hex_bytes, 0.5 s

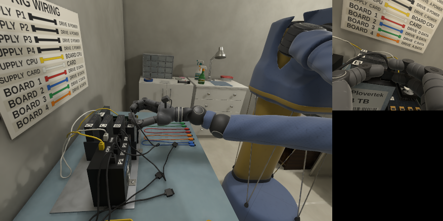R -124 256 535, -100 5 8, 6 -26 96, 10, tips 0 -18 158, 15 10 158, -15 18 161. Base. Camera 1231, 3 41 91, 100 -7 0

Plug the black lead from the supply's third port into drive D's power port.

7D67F7800800800800FEF800800800800800800800800800800800800
